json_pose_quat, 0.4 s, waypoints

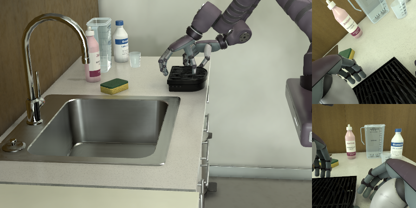R 541 -353 893, 42 56 -72, 90 -34 26, 24, tips 15 22 139, 21 62 140, 4 62 141, -12 62 136, -27 65 121. L 581 -246 905, -1 6 -100, -100 -1 1, 91, tips 15 11 139, 21 -95 141, 4 -96 141, -12 -96 136, -27 -98 121. Camera 413 1618 1486, 13 -93 -36, -99 -13 -3
{"right": {"position": [0.541, -0.353, 0.893], "rotation": [0.101, -0.736, -0.564, -0.361], "gripper": 0.024, "thumb": [0.015, 0.022, 0.139], "index": [0.021, 0.062, 0.140], "middle": [0.004, 0.062, 0.141], "ring": [-0.012, 0.062, 0.136], "little": [-0.027, 0.065, 0.121]}, "left": {"position": [0.581, -0.246, 0.905], "rotation": [0.018, -0.711, 0.703, 0.023], "gripper": 0.091, "thumb": [0.015, 0.011, 0.139], "index": [0.021, -0.095, 0.141], "middle": [0.004, -0.096, 0.141], "ring": [-0.012, -0.096, 0.136], "little": [-0.027, -0.098, 0.121]}}

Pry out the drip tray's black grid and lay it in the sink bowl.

{"right": {"position": [0.540, -0.351, 0.892], "rotation": [0.098, -0.739, -0.560, -0.361], "thumb": [0.015, 0.022, 0.140], "index": [0.021, 0.061, 0.141], "ring": [-0.013, 0.062, 0.136]}, "left": {"position": [0.576, -0.250, 0.899], "rotation": [0.018, -0.711, 0.702, 0.022], "middle": [0.004, -0.095, 0.141], "ring": [-0.013, -0.096, 0.136]}}
